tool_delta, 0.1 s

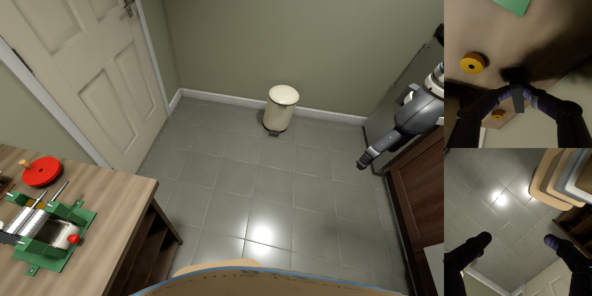R 301 319 221, 0 100 0, -89 0 -46, 69, tips 0 -43 146, 0 42 147. L -784 544 177, -12 90 42, -96 0 -27, 10, tips 0 13 145, 0 -14 146. Base. Camera 576, 0 80 60, 100 0 0

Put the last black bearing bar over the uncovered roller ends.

R500500500500500500499i500500500 L499500498500500500490t500472483i500542471 B500500500
